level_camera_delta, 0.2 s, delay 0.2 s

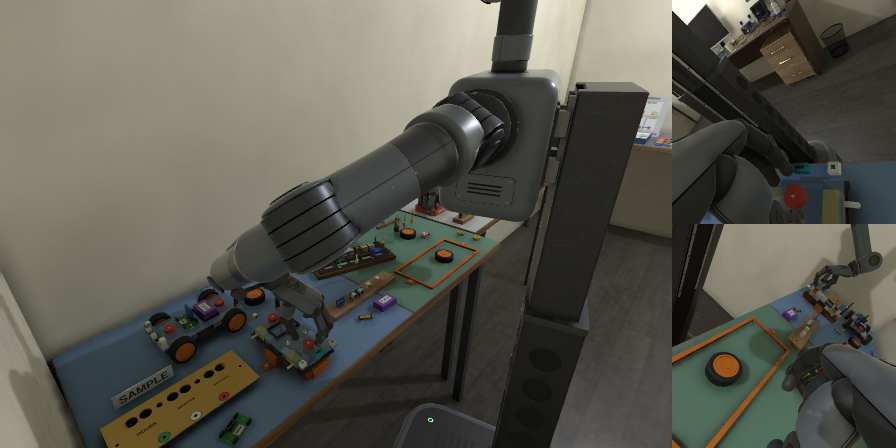R 315 510 1168, 0 100 -1, -59 -1 -80, 31, tips 17 14 109, 27 79 110, 6 44 75, -13 40 67. L -84 546 610, -1 100 0, -98 -1 17, 34, tips 17 -23 123, 26 -74 124, 6 -74 124, -13 -40 66. Base. Camera 632, -1 42 91, 100 4 0

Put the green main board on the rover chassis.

R500500500t500500500i500500501m500500500r500500500 L472483470500507500513t500508501i500496500m500495500r500500501 B500500500
